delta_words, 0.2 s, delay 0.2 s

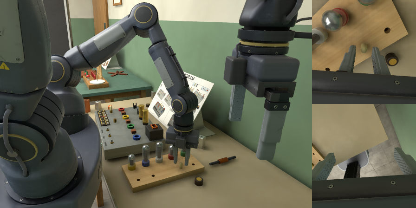R 147 165 324, 0 100 0, 1 0 -100, 110. L 95 484 701, -1 100 0, 96 1 -29, 30. Base. Camera 538, 0 35 94, 100 -1 0

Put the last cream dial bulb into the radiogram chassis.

R right 0 L down 15 tipaway 0 B500500500
